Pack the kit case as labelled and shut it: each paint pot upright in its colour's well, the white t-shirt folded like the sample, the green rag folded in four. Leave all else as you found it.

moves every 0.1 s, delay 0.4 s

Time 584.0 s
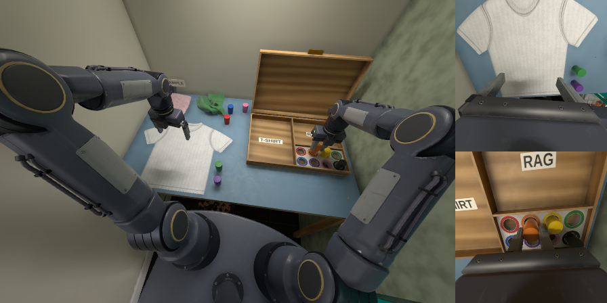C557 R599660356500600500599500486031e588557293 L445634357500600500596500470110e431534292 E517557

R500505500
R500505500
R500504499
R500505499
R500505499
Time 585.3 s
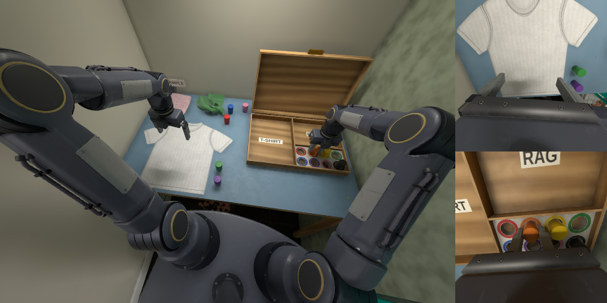C557 R599666357500600500599500486031e589560295 L445634357500600500596500470110e431534292 E517557

hold
hold
hold
R500499499500500500510
R500499499501500500506
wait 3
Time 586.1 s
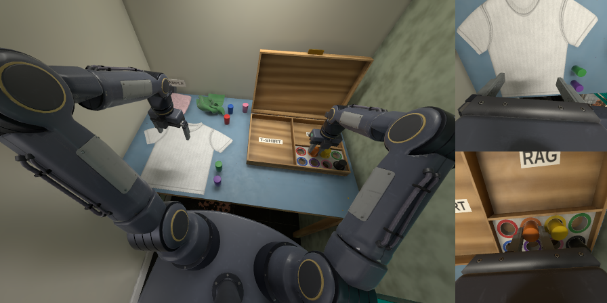C557 R599666357500600500599500486031e588560295 L445634357500600500596500470110e431534292 E517557

hold
hold
hold
R499495499
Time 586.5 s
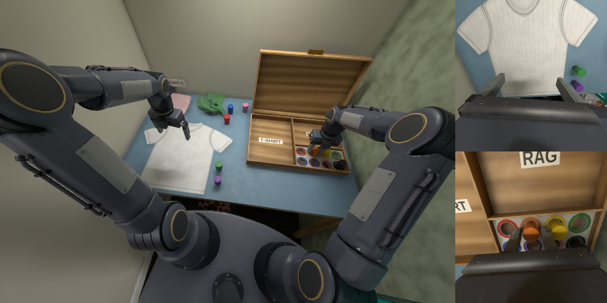C557 R599665357500600500599500486037e588559295 L445634357500600500596500470110e431534292 E517557

R499488499
R500478499
R497471499
R485471497
R472477495499501500503
R462487493
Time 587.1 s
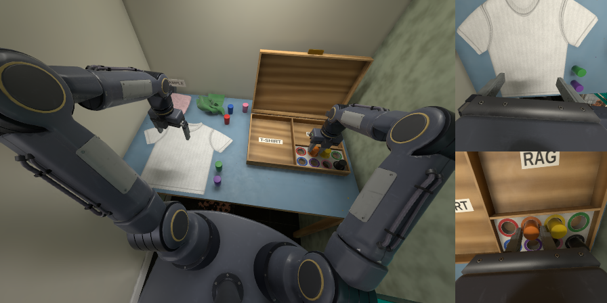C557 R599662356500600500599500486037e588557293 L445634357500600500596500470110e431534292 E517557

R457496492500500500504
R455500492
R455499492500500500505
R454499491
